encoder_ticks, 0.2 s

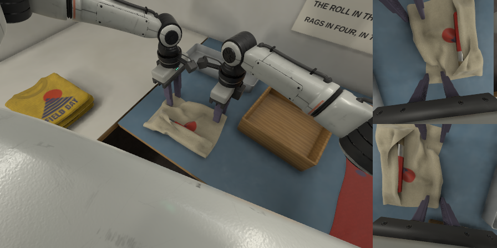R joints 71 -2 -80 63 68 -91 -15, 499 44 19, 0 0 -100, 98 -22 0, 36. L joints 100 36 -124 87 100 -63 -56, 508 229 19, 0 0 -100, -98 22 0, 38. Torso joints 375. Base. Head 22 58. Camera 134 26 509, 49 20 -85, 37 -93 0
2856,2030,1142,2765,2822,1015,1878,36,3185,2456,636,3043,3189,1336,1411,38,375,0,0,2048,2299,2709

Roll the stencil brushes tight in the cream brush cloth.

2852,2030,1140,2762,2819,1020,1877,36,3179,2453,636,3039,3186,1341,1413,35,375,0,0,2048,2299,2708
